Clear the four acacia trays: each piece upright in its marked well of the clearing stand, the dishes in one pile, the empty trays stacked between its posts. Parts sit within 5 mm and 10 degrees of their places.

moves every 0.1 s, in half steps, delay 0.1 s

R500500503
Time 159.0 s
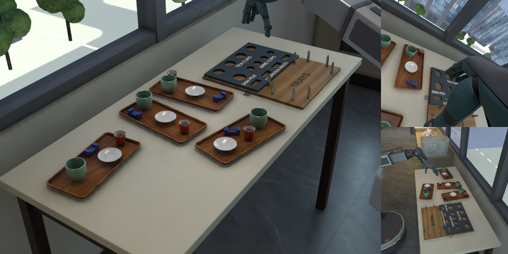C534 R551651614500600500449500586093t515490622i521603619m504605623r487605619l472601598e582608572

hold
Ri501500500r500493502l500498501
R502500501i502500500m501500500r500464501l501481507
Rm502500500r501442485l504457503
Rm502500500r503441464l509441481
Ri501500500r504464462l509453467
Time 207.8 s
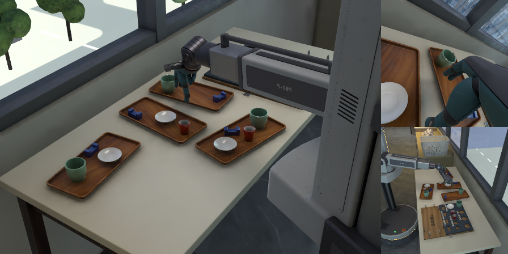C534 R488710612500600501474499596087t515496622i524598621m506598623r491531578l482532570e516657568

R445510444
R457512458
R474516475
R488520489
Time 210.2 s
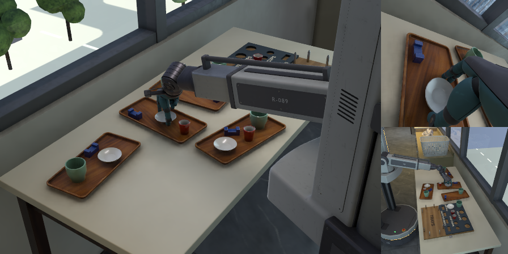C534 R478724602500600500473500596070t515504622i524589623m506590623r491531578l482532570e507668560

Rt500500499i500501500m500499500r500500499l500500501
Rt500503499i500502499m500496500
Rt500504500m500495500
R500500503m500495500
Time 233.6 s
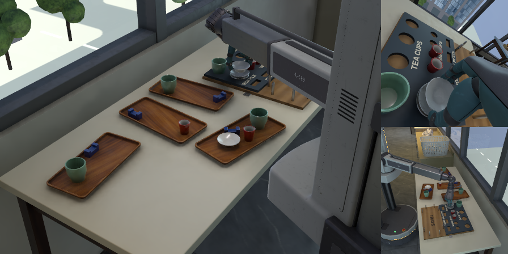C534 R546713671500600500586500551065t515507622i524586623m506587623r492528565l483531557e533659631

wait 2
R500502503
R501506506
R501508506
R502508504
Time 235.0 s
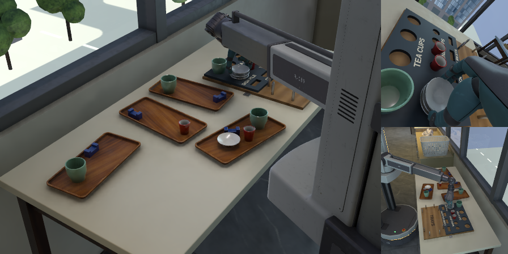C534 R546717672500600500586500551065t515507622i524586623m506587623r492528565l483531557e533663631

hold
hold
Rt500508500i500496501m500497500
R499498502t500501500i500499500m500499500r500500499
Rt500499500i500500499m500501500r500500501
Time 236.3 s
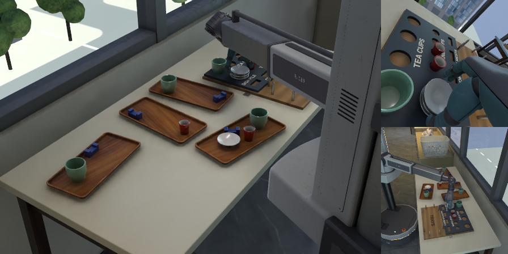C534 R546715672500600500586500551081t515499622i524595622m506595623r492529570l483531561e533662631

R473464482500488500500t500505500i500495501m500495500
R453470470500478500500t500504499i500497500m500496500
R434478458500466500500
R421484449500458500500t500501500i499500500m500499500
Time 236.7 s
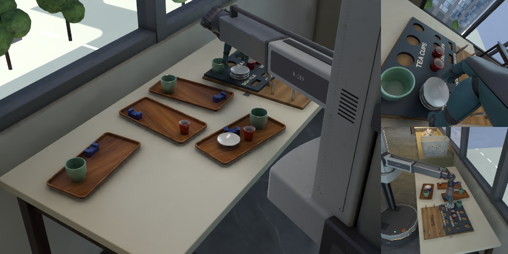C534 R538708667500600500579500561067t515506622i524588623m506589623r491532578l482532570e528655622

R415488444500452500500t500503501i500497501m500497500r500499499l501500500
R414492445500450500500t500499500i500499500m500499500
R415496447500450500500t500501500i500499500m500499500
R418498449500448500500i500501500m500501500l500500501
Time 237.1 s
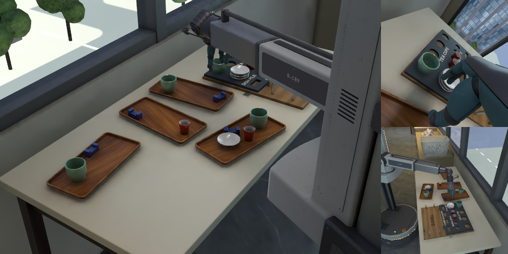C534 R523706656501600500557500582064t515508622i524586623m506587623r491531578l482532570e522653610

R423498450499448502500
R423498450499450502500
R423498450499450502500
R424500451499450502500
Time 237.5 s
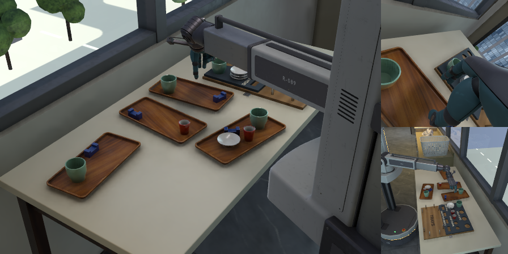C534 R505705645501600500522500598064t515508622i524587623m506588623r491531578l482532570e516653597

R424502451499448502500
R423502453499448502500
R423502453499450502500
R422504451499450502500
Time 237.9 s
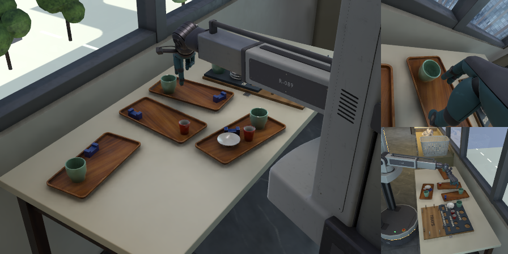C534 R488705634501600500484500599064t515508622i524587623m506588623r491531578l482532570e511653588

R421506449499450502500
R418506446499450502500
R415508447499450502500
R417514448499452502500
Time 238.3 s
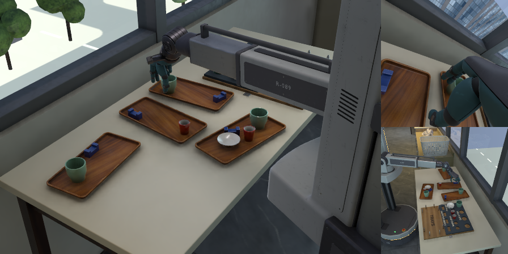C534 R471706623501600501449500586064t515508622i524587623m506588623r491531578l482532570e504654582

R423518453499458502500
R437524460497466500500
R453528472496476502500
R472530484498488503500
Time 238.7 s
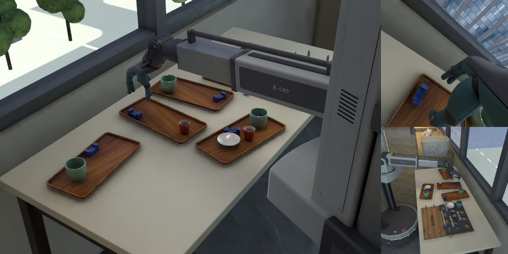C534 R455710612501600501425500567064t515508622i524587623m506588623r491531578l482532570e495656579

R489526494499496502500
R500516500
hold
hold
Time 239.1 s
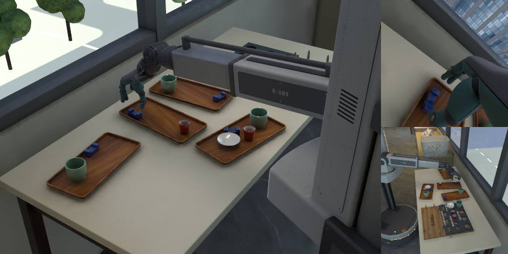C534 R451715610501600500422500562064t515508622i524587623m506588623r491531578l482532570e493661578

hold
hold
hold
R502500504
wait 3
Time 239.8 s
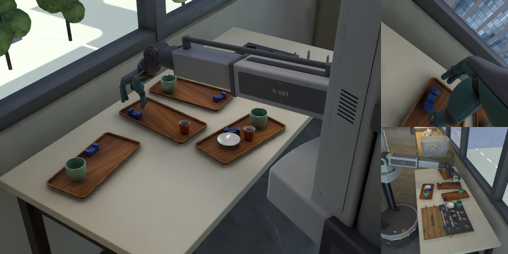C534 R451715610500600500422500562064t515508622i524587623m506588623r491531578l482532570e493661579

R503510500500498500500
R504520498t500502500i500502500m500498500
R503526500t500505500i500498500m500495500
R501528498i500494500m500495500
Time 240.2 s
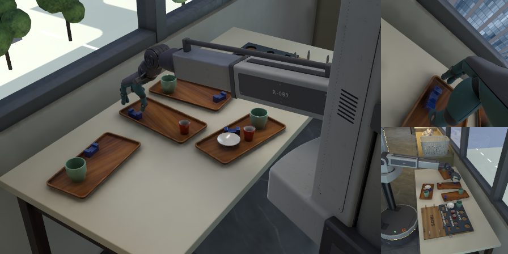C534 R451718610500600500421500562063t515509622i524588623m506587623r491531578l482532570e493663578

R501526498500498500500i500491500m500495500
R502522501i500497500m500495500
R503516502t500501500i500497500
R502512501t500502500m500498500
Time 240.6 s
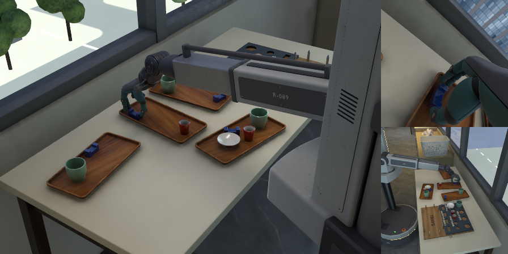C534 R451723609500600500421500561052t515513622i524581623m506580623r491531578l482532570e493668578

Rt500503500
Rt500503500i500501500m500497500r500500499l501500500
Rt500509499i500497500m500493499r500499497l501500497
Rt501513497i499494499m500491498r500499496l502499496
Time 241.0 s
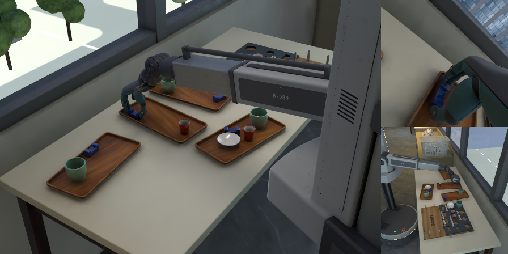C534 R451724609500600500421500561048t515515622i524580623m506578623r491531578l482532570e493669578

Rr500499496
Rt500513497i499494499m500491498r500499496l502500496
Rr500499496l501500496
Ri500495500r500499496l501499496
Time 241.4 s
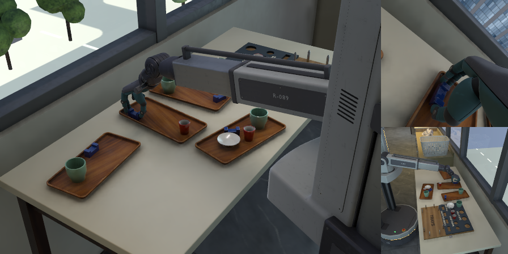C534 R451724609500600500421500561045t516517622i523578623m506577623r491529573l483531564e493669578

Rr500499496l501499496
R502498501r500499496l501500496
R503484502r500499496
R506468505500502500500r500499496l500500498
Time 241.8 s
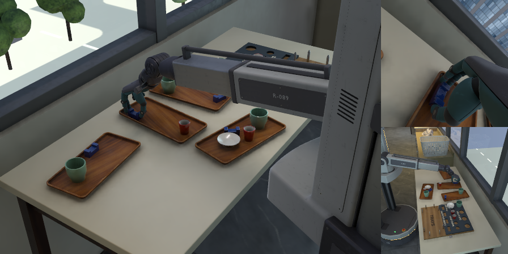C534 R452723609500600500421500561046t516517622i524578623m506577623r492528569l484531559e493668578

R519460514500506500500
R536458525500510500500r500500497l500500499
R558464539500514500500
R579470551499520502500
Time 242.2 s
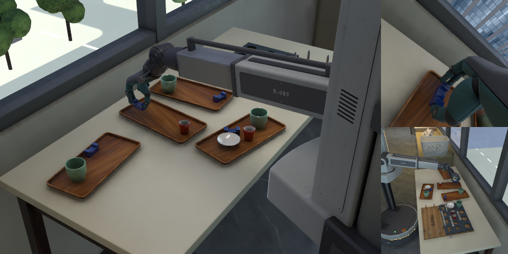C534 R459715614501600500425500566046t516517622i524578623m506577623r492528566l483531557e499661580

R598474563500528500500
R606480569500532500500r500501498
R609486571500536500500
R612490574500538500500
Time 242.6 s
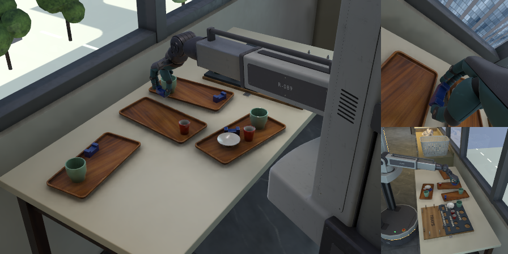C534 R480711628499600500442500582045t516517622i524578623m506577623r492528565l483531556e515657588

R612492574501538498500
R612492574501538498500
R611494573501540498500
R612496574501542498500
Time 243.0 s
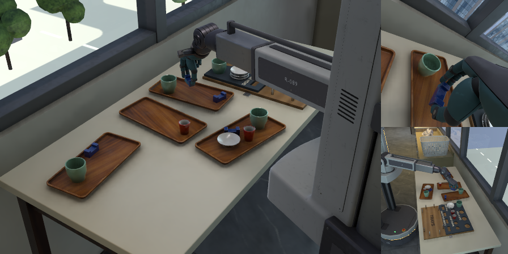C534 R501709641499600500464500593045t515517622i524578623m506577623r492529565l483531556e526656594

R612498574501542498500
R612500574500542497500
R612500574500542497500
R612500574501540498500
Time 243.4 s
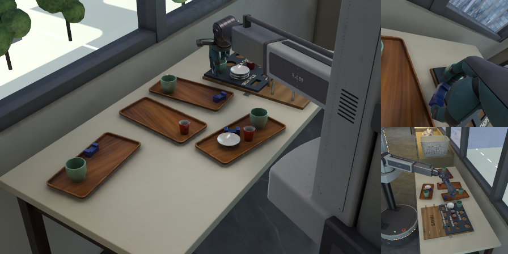C534 R525709657500600500494500600045t516517622i524578623m506577623r492529565l483531556e539656605

R611500573501540498500
R611502573501540498500
R611502573501540498500
R612502574500538500500
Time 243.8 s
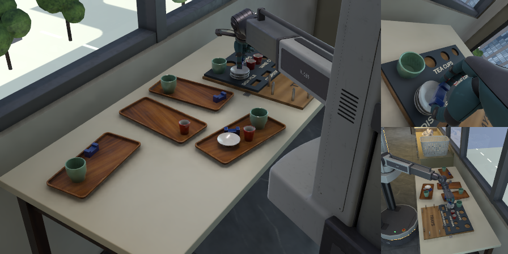C534 R549709672500600500523500597045t516517622i524578623m506577623r492529565l483531556e552656618

R609502574500536500500
R605504571501534498500
R593510562501528498500
R580518553500522497500
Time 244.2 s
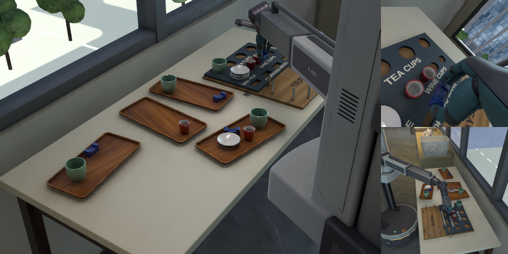C534 R572709687499600500547500588045t516517622i524578623m506577623r492529565l483531556e565656634

R562526541500516497500
R541532528501512498500
R522532517
R508528506
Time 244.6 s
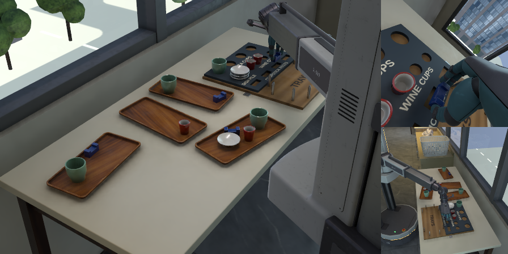C534 R584716695500600500557500582045t516517622i524578623m506577623r492529565l483531556e574662645

R502518501
hold
hold
hold
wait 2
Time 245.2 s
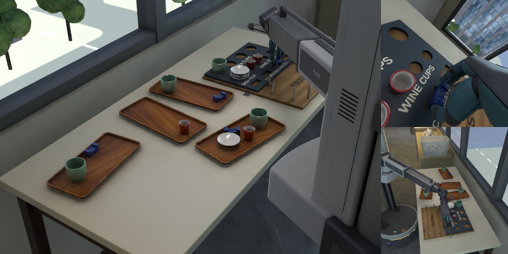C534 R585718695500600500557500582045t516517622i524578623m506577623r492529565l483531556e574664645

R497500500
hold
R498500499
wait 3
R499504502498500499500
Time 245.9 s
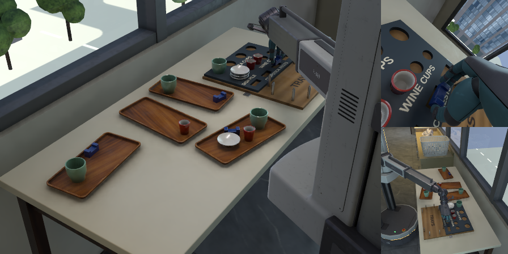C534 R584718695500600500557500582045t516517622i524578623m506577623r492529565l483531556e574664645

R500508503497498498500
R502510501
R500508500
R500508500
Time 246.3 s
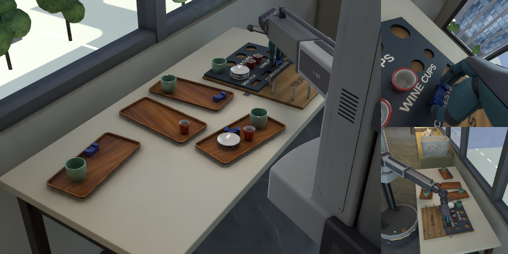C534 R584720695501600499556500583045t516517622i524578623m506577623r492529565l483531556e574665646

R500510500
R500510500
R500508500
R499508502
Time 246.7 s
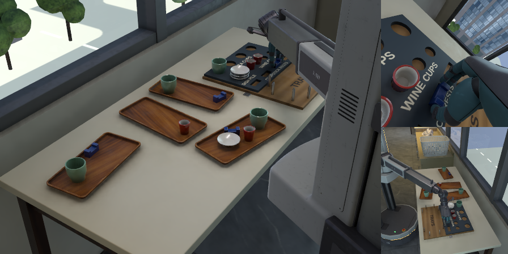C534 R584722695501600499556500583045t516517622i524578623m506577623r492529565l483531556e574667646

R499510502
hold
R500500500
hold
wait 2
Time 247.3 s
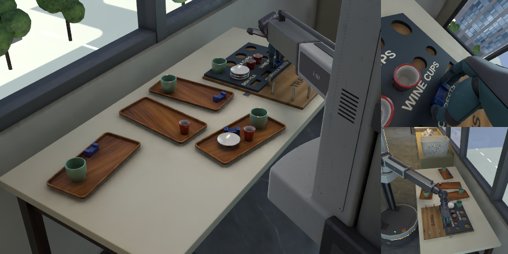C534 R584723695501600499556500583046t515516622i524578623m506577623r492528565l483531556e574668646

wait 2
R500498500t500511499i500496500r500500498
Rt500504499i500498500m500497499r500500499
Rt500500499i500501500m500501500r500500501
Rt500500499r500500501
R500498500t500499500i500501500m500501500r500500499
R500494500i500501500r500500499
R498484499t500498500i500502500m500502500
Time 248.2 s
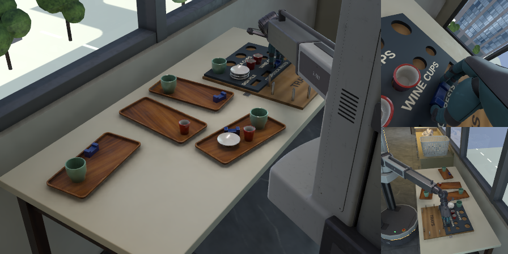C534 R584723695501600499556500583049t515515621i524579623m506579623r492528566l483531557e574668646

R497472498t500494500i500506500m500506500r500500502l500500502
R487466490499500502500t500493500i500507500m500508500r499501506l499500508
R473464480l499500506
R453470462i500503500r500500505l500500506
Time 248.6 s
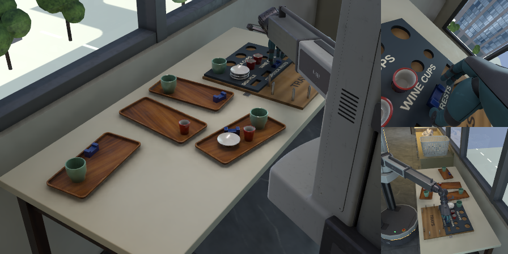C534 R583718694501600499556501583060t515510621i524585623m506584623r492529568l483530559e573663645

R437476448500498500500r500501503l500502507
R420480433r500501503
R407484423r500501503l500502505
R401488419502500501500r500501503
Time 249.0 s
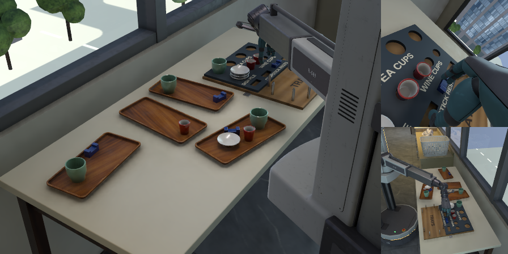C534 R570712683501600499555501583065t515508621i524588623m506587623r492530575l482532567e563658634

R399492417
R402494417499498502500
R401496419l500500501
R401496419
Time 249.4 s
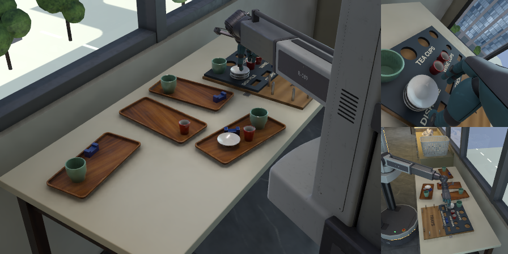C534 R549710665500600500555500584065t515508621i524588623m506587623r492531578l482532570e545657616

R401498419
R401498419499498502500
R399500417
R399500417
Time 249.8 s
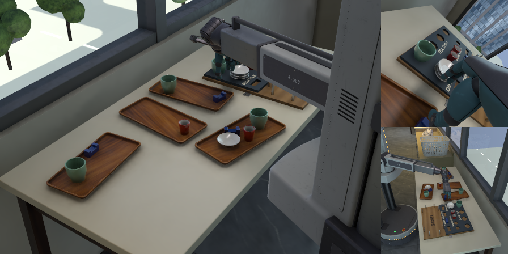C534 R525709645500600500554500584065t515508621i524588623m506587623r492531578l482532570e524656596

R401500419
R400500420
R400502420499498502500
R400502420
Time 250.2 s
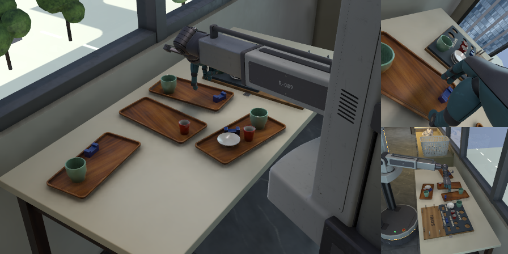C534 R504709627500600500554500584065t515508621i524588623m506587623r492531578l482532570e506656581

R401500419498498499500
R401500419
R401500419499498502500
R401500419
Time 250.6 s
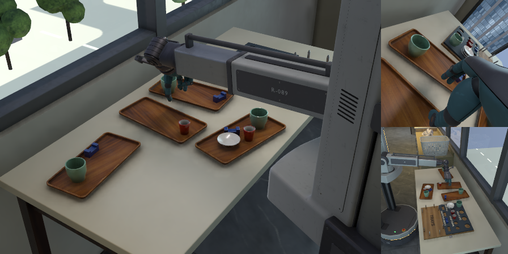C534 R485709611501600501553499585065t515508621i524588623m506587623r492531578l482532570e492656569

R401502419
R400502420497498500500
R400502420
R403502420
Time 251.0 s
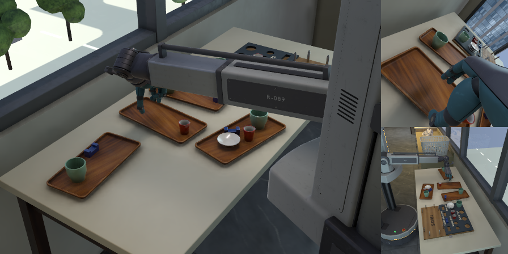C534 R463709593500600501552499585065t515508621i524588623m506587623r492531578l482532570e473656555

R401502419
R404504421499498502500
R406504422
R415506429
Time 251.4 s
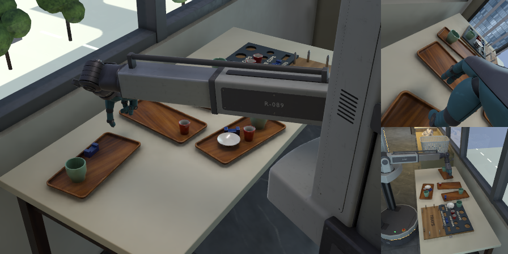C534 R442710576500600500551500586065t515508621i524588623m506587623r492531578l482532570e454657540

R426506439
R442508454
R456512465
R474516478
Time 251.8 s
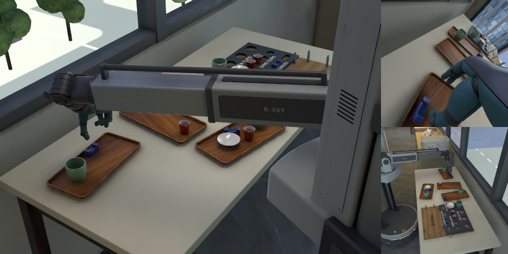C534 R425712561500600500551500586065t515508621i524588623m506587623r492531578l482532570e437659527

R487518490
R496512499
hold
hold
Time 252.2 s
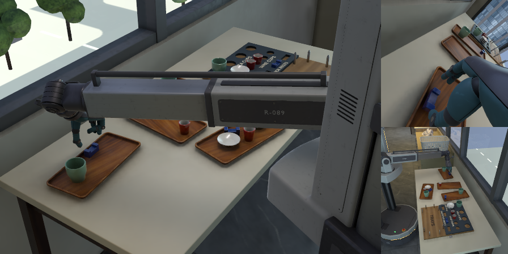C534 R422715559500600500551500586065t515508621i524588623m506587623r492531578l482532570e435661526

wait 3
R503500502
R505500504
hold
hold
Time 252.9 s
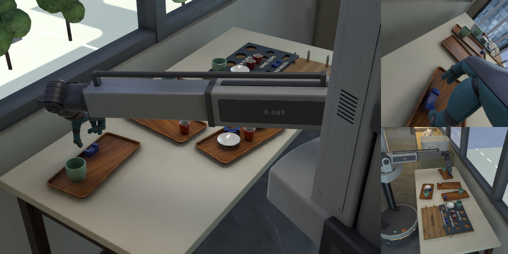C534 R422715559500600500551500586065t515508621i524588623m506587623r492531578l482532570e435661526

hold
R500510503500498500500
R502520501500496500500i500498500m500498500
R502528501500494500500t500503501i500495500m500495500
R502530501t500507501m500495500
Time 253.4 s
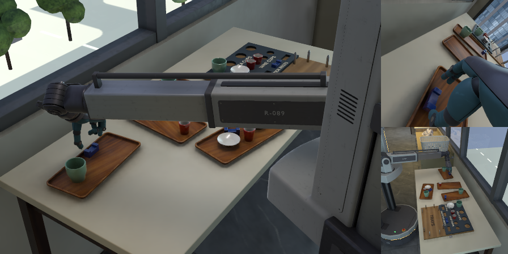C534 R422717559500600500550500587064t515508621i524587623m506587623r492531578l482532570e436663526

R502528501500498500500t500508500i500495500m500495500
R502524501t500502500i500495500m500496500
R502518501t499500500
R502512501t500501500
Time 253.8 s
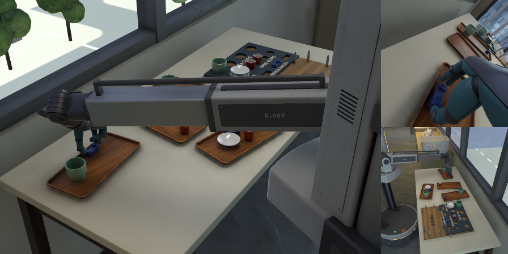C534 R422724559500600500548500588051t515514622i524580623m506580623r492531578l482532570e436669526

hold
Rt500504499i500497500m500497499r500500499l501500500
Rt500508499i499494500m500494499r500499496l501499497
Rt501513498i499492500m500492499l502499496
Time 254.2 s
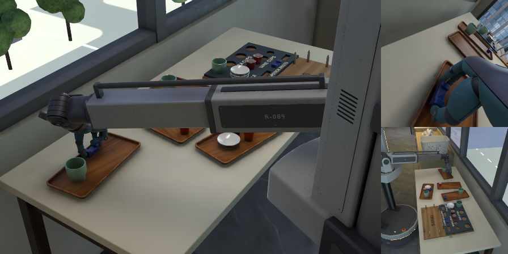C534 R423725559500600500548500588048t515515622i524578623m506578623r492531578l482532570e436670525

Ri499493499r500499496l502499496
Rt501515497i499492499m500492499r500499496l502499496
R500500503r500499496l501499496
Rr500499496l501499496
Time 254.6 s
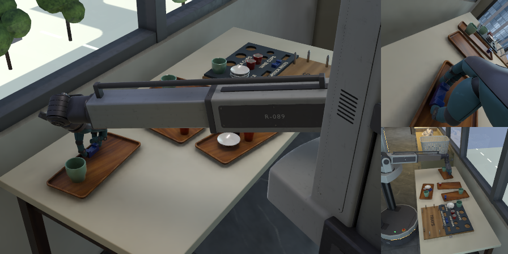C534 R423725559500600500548500588045t515516622i523577623m507577623r492530574l483531565e436670525

Ri500492499r500499496l501500497
R502496501r500499496l501500497
R503484502r500499496l500500498
R504470505r500499496l500500498
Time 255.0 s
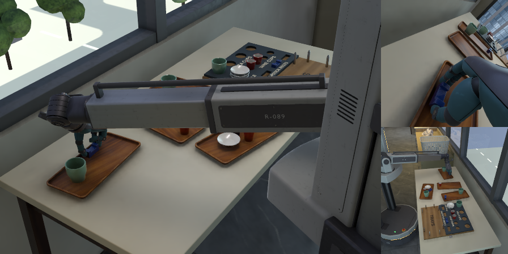C534 R423724559500600500548500588045t515516622i524576623m507576623r492528569l484530560e437669526

R515462514
R529460524
R550462540m499492498r500500498l500501499
R566468555
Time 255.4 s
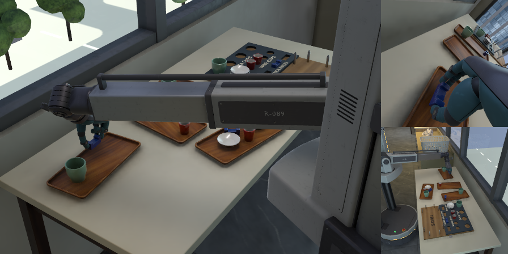C534 R426717561500600500548500588045t515516622i524576623m507576623r492528567l484530558e440663528

R584474568500502500500
R594478575r499501498
R599484579501502498500
R599488581501502498500
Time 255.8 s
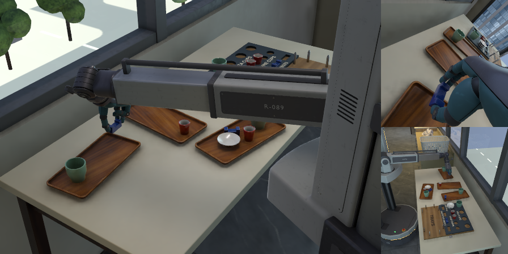C534 R442711575499600500549500587045t515516622i524576623m506576623r492528565l483531557e456658539

R599490581501504498500
R600492580
R600494580500502500500
R600496580500502500500
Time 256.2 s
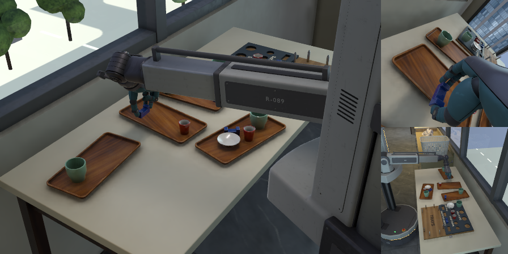C534 R464709592500600500550500586045t515516622i524576623m506576623r492528565l483531556e474656553

R600496580
R600498580501504498500
R599498581
R599500581
